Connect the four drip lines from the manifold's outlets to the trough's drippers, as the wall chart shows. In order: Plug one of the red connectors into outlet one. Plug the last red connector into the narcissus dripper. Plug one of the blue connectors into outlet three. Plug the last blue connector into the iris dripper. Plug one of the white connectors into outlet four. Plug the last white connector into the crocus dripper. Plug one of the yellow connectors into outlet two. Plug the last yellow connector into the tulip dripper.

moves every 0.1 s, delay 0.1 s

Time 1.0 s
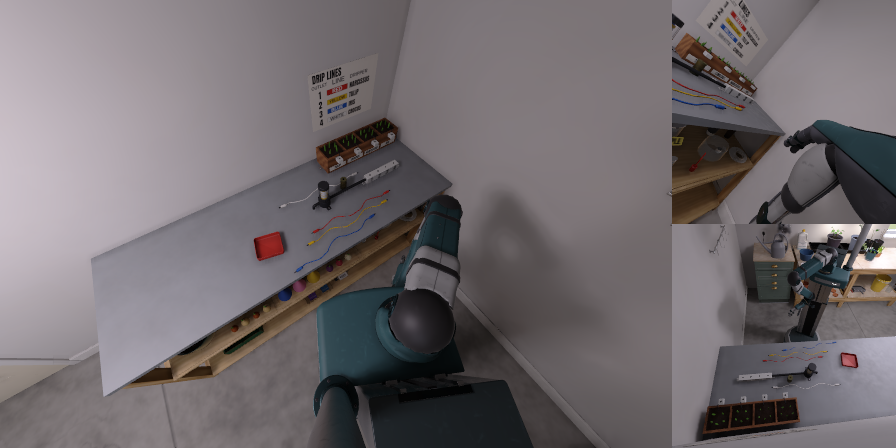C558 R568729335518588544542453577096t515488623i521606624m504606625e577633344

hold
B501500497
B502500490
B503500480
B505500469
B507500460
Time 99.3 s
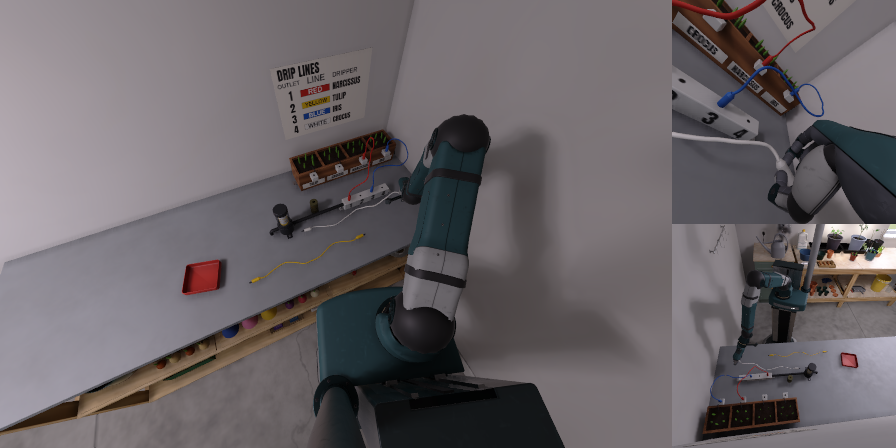C558 R575696413517597517509481598003t518534606i518558607m507545562e558571341

R510477509513516515500t501504498i501495498
R510479509513516515500
R510479510513515515500t501505498
R508481510514514516500t501504498
R504485510514513517500
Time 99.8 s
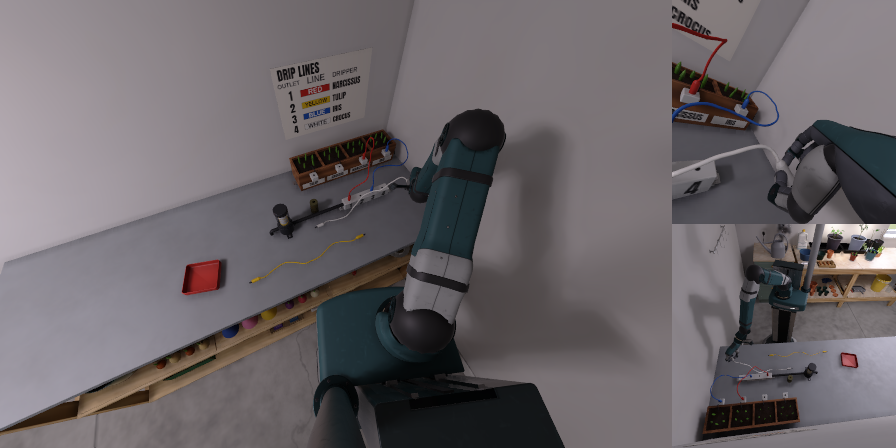C558 R580683419497592539545466583003t518534606i519558607m507545562e561566337

R498492511514511517500t501506497i501494497
R492500512515509518500t500507496i501493496
R485508512516508519500t501509496i502492496
R480514512516506519500t501510495i502491495
R477517512515505520500t502511495i502490495
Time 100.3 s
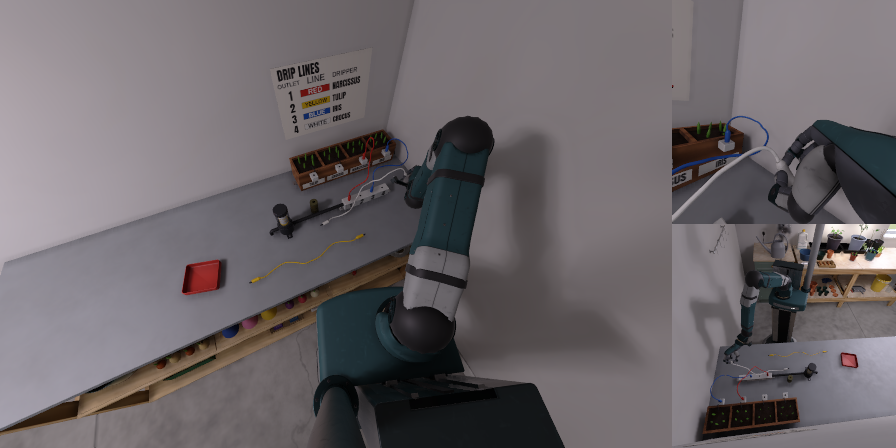C558 R575682426477573565571467562002t517534606i519558607m507545562e560571340

R476517512515504521500t502509495i501491495
R475517511515503521500t502510495i501490494
R476517510514502521500
R478516509512501519500t501509496i501491495
R481513508510500516500t501507497i501493496
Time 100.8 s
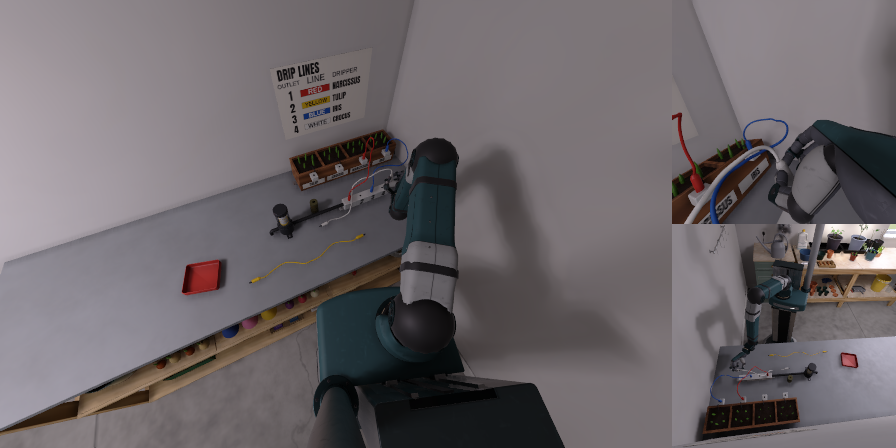C558 R561690433458540582584483551002t518534606i519558607m507545562e556590350

R486509505507500512500t501504498i501496498
R492506503504500508500
R496503501502500504500
hold
hold
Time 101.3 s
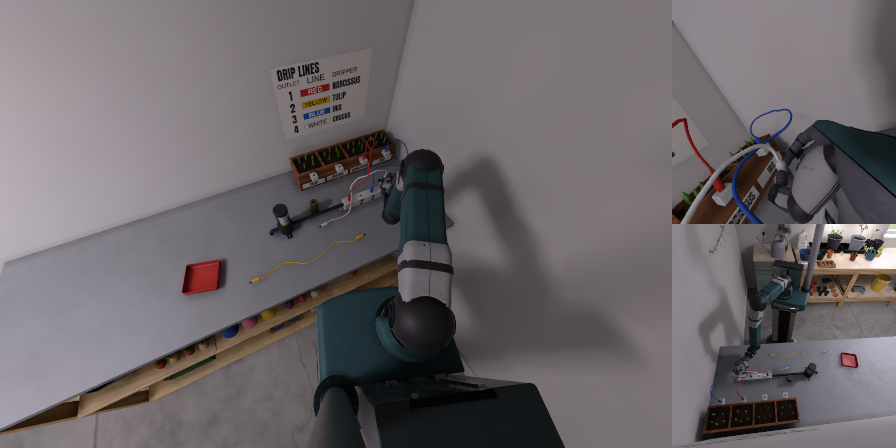C558 R555693435453524585586493550003t518534606i519558607m507545562e552600352

R500500500
R500501500500500499500
R500507500499500498500
R501513500498500497500
R501516500498500497500
R500517500499500497500
R500514500499500498500
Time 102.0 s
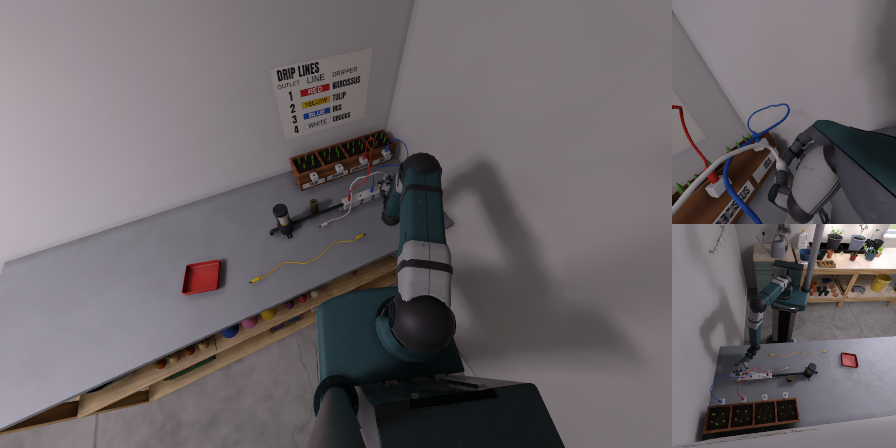C558 R555698435453528584586490551003t518534606i519558607m507545562e553604353

R500510500
R500507500
R500506500
R500505500
hold
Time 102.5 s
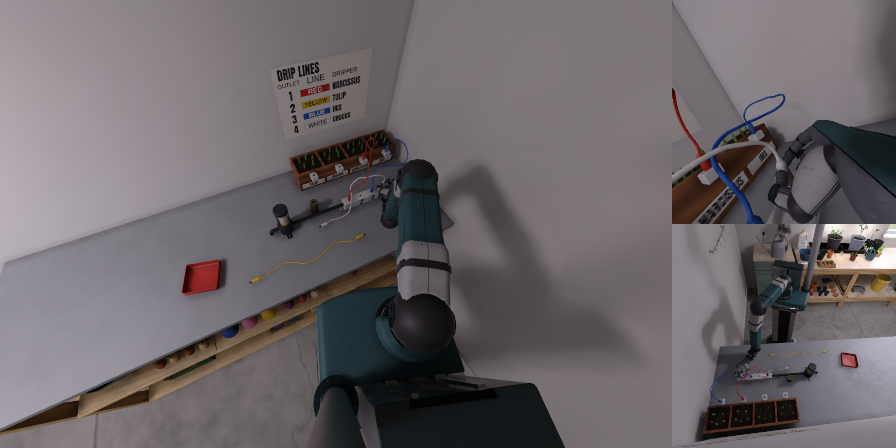C558 R555704435454529584585489551003t518534606i519558607m507545562e553609353

R500502500t500505498i501494497
Rt500506497i501493496
Rt500507497i501492496
Rt500509496i501491495
Rt501512494i502488493m500500501
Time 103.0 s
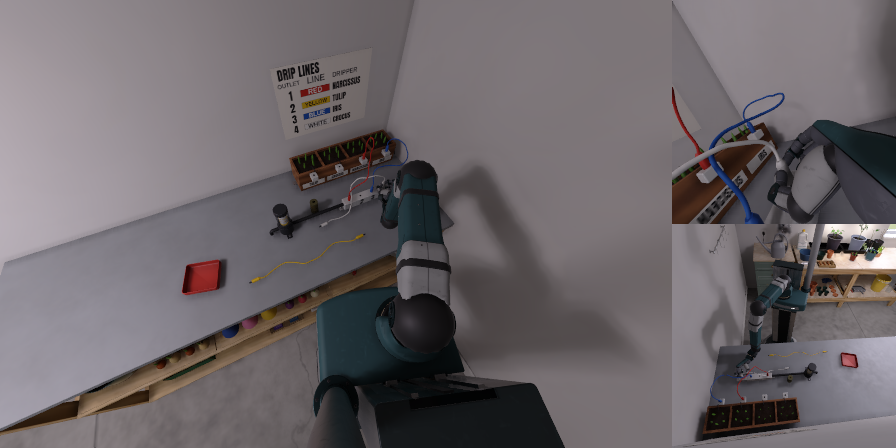C558 R555704435454529584585489551003t518534606i519558607m507545562e553610354

R500504499500500498500t502518490i504483489
R500506499501500497500t502519489
R499508498t502520489i504481488
R499509498500500500500
R499511497t501519489
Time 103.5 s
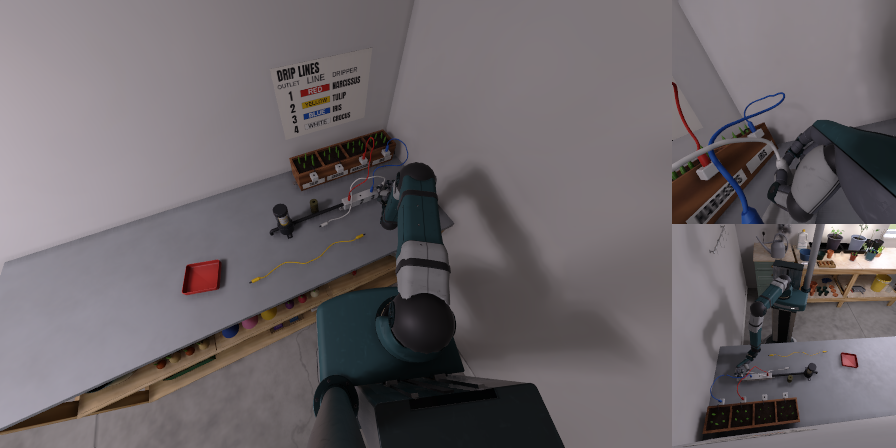C558 R555705435454529584585486551002t519535606i519558607m507545563e553611354

R500512497
R500514497
R500515497
hold
hold
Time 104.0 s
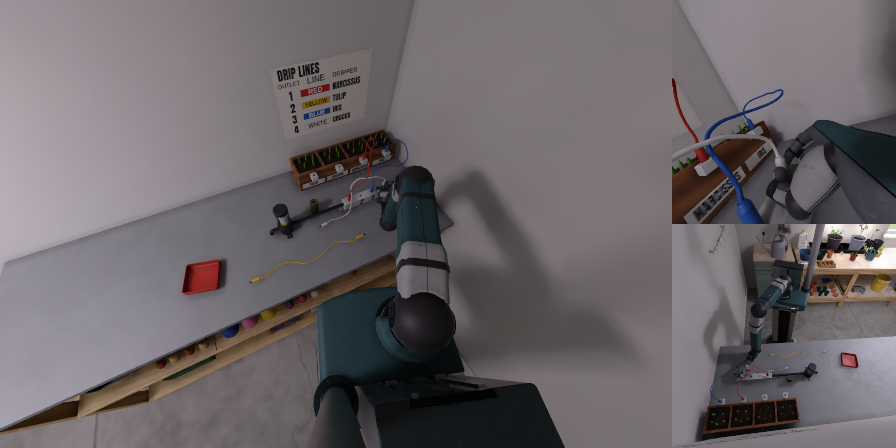C558 R555707435454529584585485551000t521537605i519559608m507545563e553614354

R500506498
R500503498
R500502498
hold
hold
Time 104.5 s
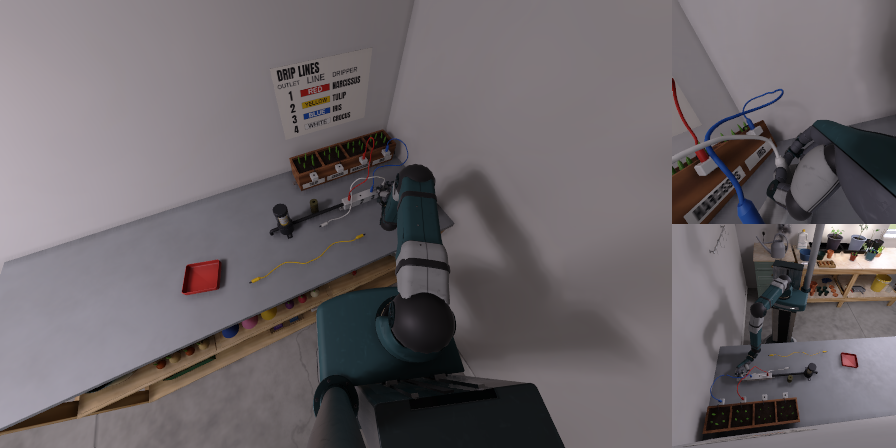C558 R555707435454530584585486551000t520536606i519559608m507545563e553613354

R500502499t500514492i503485491
Rt500505497i501494497
R500502500t500499500i500501500
R501501499t500496501i500503500
R503500494t500495502i500505500
R505497488500501500500t498492501i499508499m500499505
R505491481500501500500t497494501i499506500m500500506
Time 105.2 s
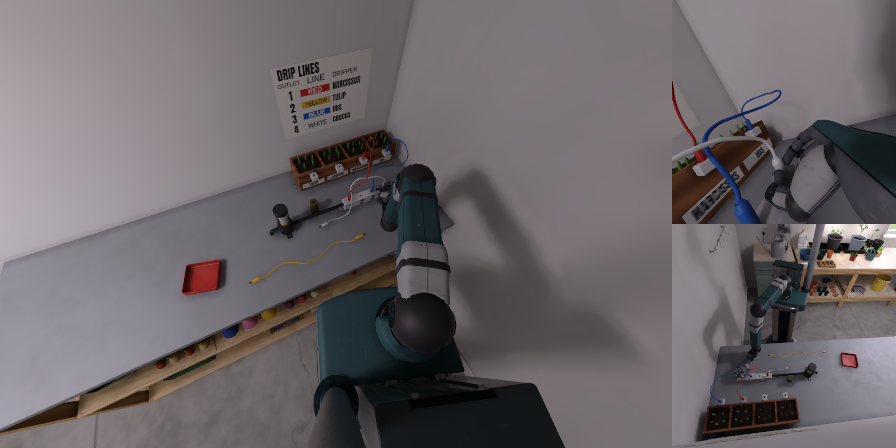C558 R556707433455530584585487551007t521532607i518563608m507545563e553613353

R504486476500501500500i499503500m500500506
R501482469500501500500t498499499m499500505
R497480464500501499500m499499505
R492481459499500498500
R488485454498499497500
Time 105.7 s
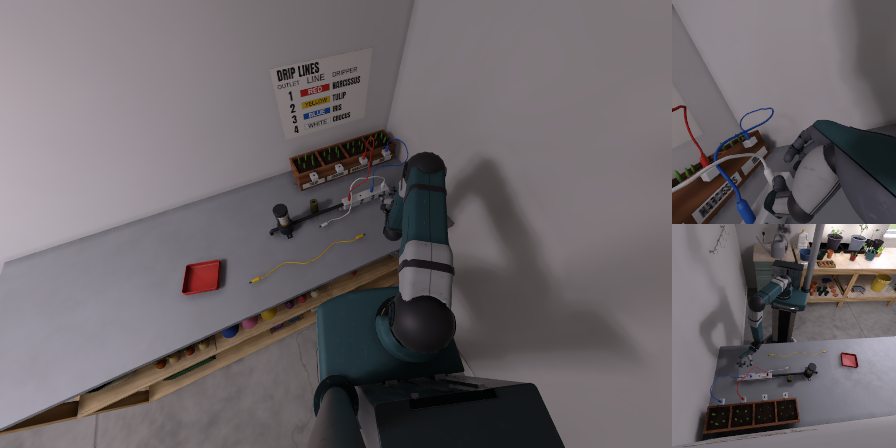C558 R557698417457531585586486549013t517527606i517567608m506544573e555602352

R484491451497498495500
R481496450496496494500
R479499455495495492500
R478501463494494489500m500500501
R475502475493491487500
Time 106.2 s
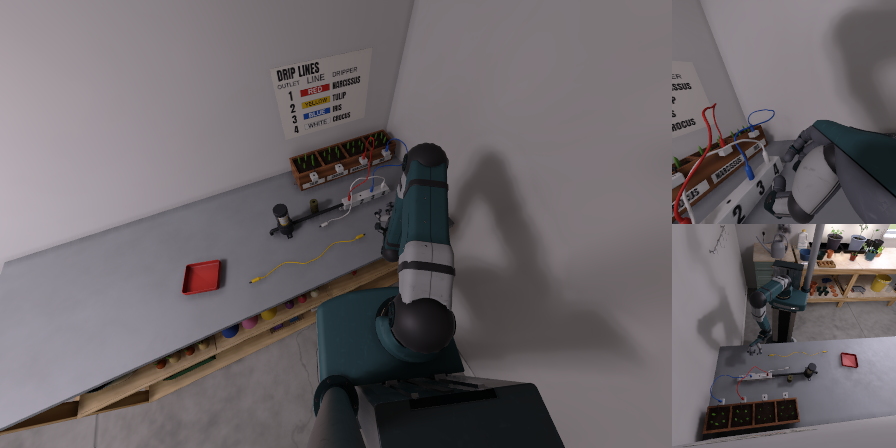C558 R548695391456543579581480556013t517527606i517567608m506544573e553595351

R473502486491489485500
R471502495490488484500
R470502499490486483500
R470502500491485482500
R471502500491485482500
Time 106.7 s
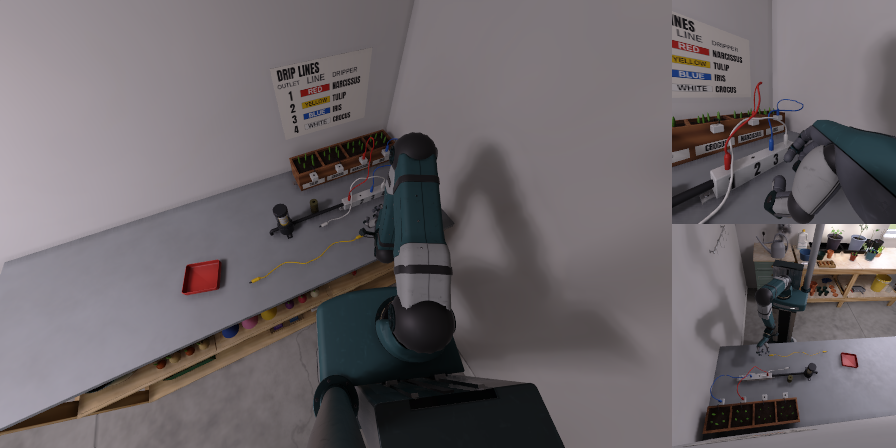C558 R534697384458568560558469575013t517527606i517567608m506544574e543587350

R471502499492484482500
R471502499492484483500
R471502498493484483500
R471502497493483483500
R471503497494482483500
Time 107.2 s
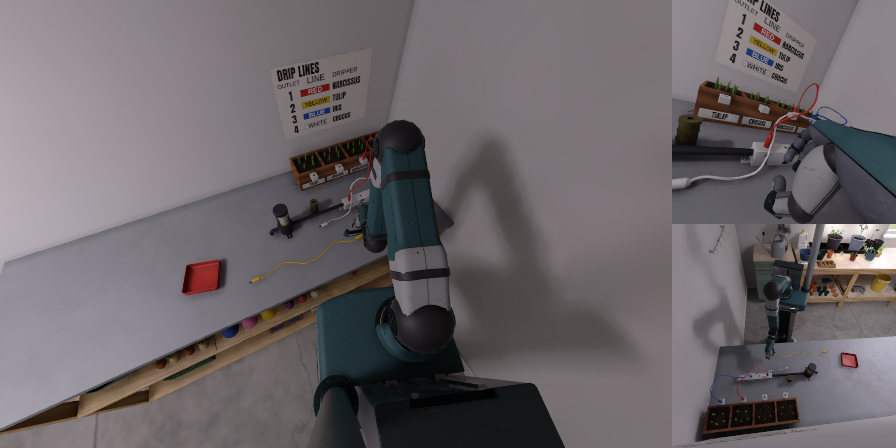C558 R519699383471588538521468592013t517527606i517567608m506544574e532577346

R471503497494482484500
R471502497495482484500
R471502499495481485500
R469503502495481485500
R469503504496481485500
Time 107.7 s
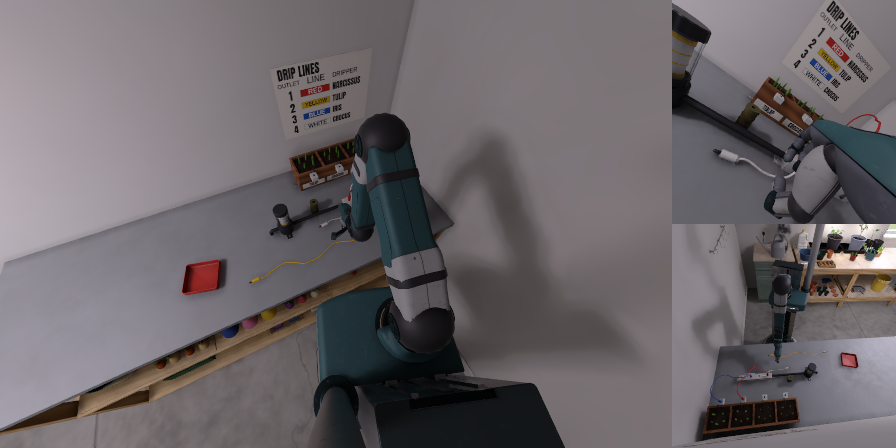C558 R505702381490597521479477595013t517527606i517567608m506544574e522570340

R471502505497483487500
R475502504497486490500
R482502502498490493500
R488501501499493495500
R494500501
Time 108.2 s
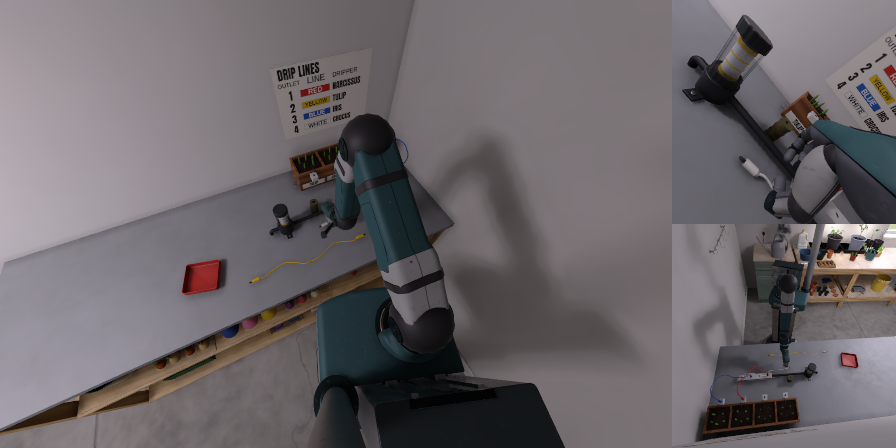C558 R493703383505599516451489586013t517527606i517567608m506544574e514567336

hold
R499500500500500500500
hold
R499502500
R498509501501499500500t500503499i500496499m500500499
R495517503501498499500t500501500i500499500m501500500
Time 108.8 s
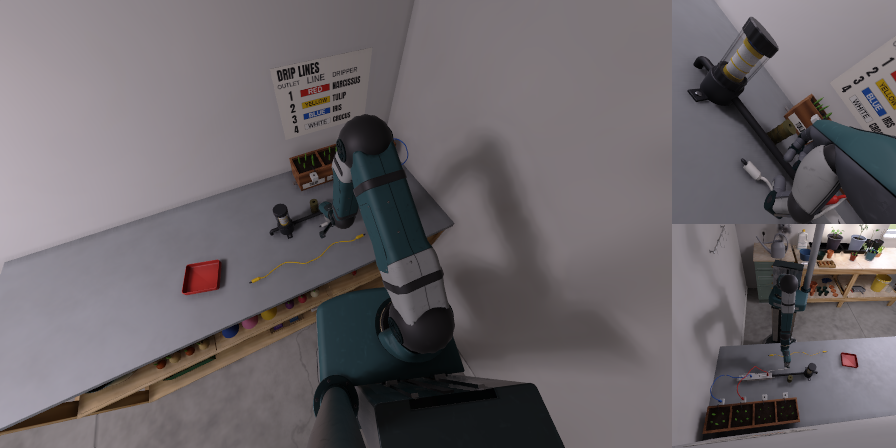C558 R491704384506599516449489585013t517527606i517567608m506544574e513568336

R493523504501497499500t501504499i501495498m500500499
R493525504502497499500t500499500i500499500m500500501
R495523503t500502499i500496499m500500499
R497520503501499500500t500499501i500501501m500500501
R499516502
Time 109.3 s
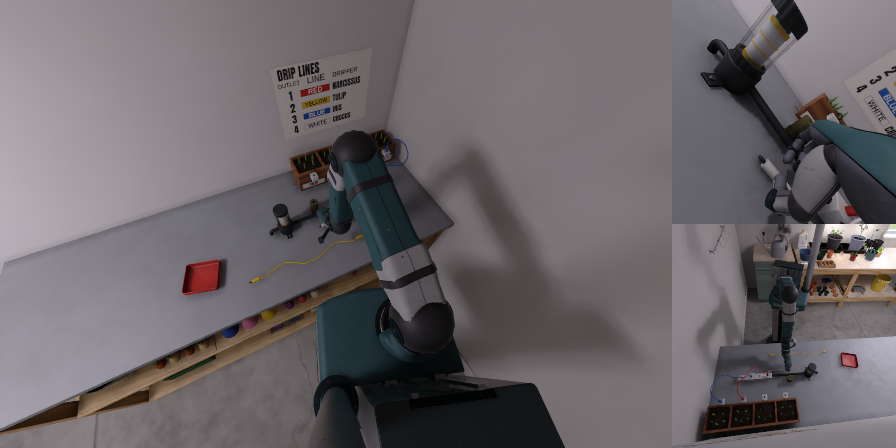C558 R489716385507598518445488583009t517530605i518563607m506543573e510579341

R500512501
R500507500
R500504500
hold
hold
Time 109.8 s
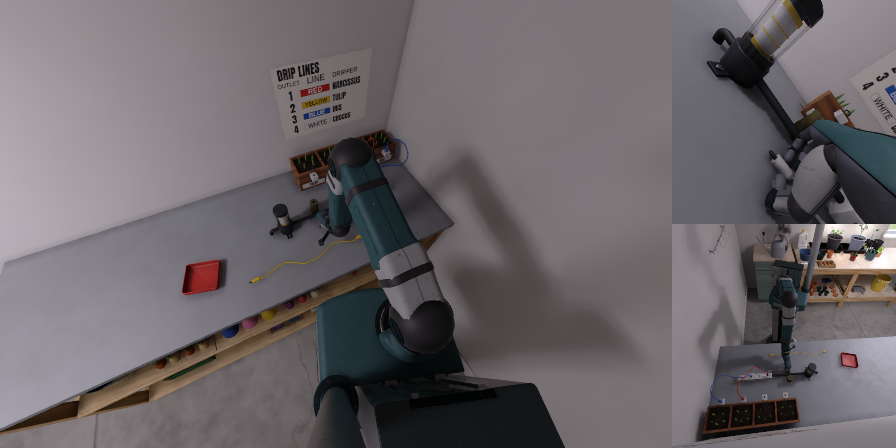C558 R488721386507598519445488582010t518529606i518565608m506543574e509585343

hold
Rt500505500i500495500
hold
Ri500495500
Ri501495500
Rt500500501i500499500
Rt500498500i500498499m500500499
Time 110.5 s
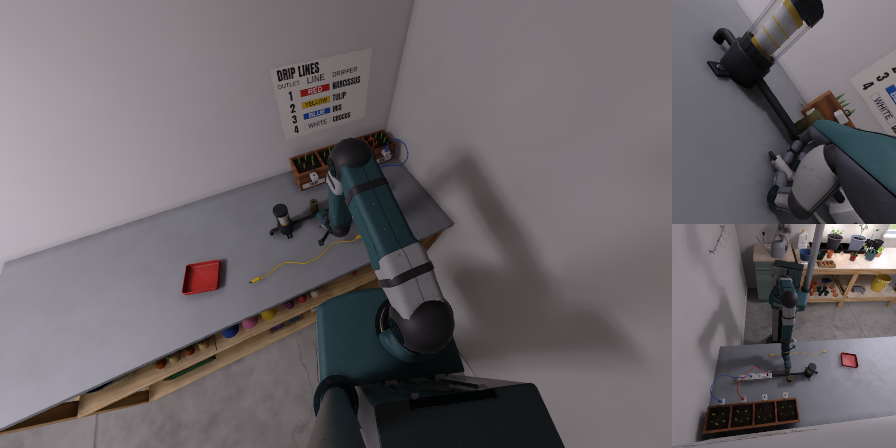C558 R488721386507598519445488582003t518534606i518560608m506543574e509585343

Rt500501498i500497497m500500497
hold
Rt501504498i501496498m500500497
Ri501496499m500500497
Rm500500497
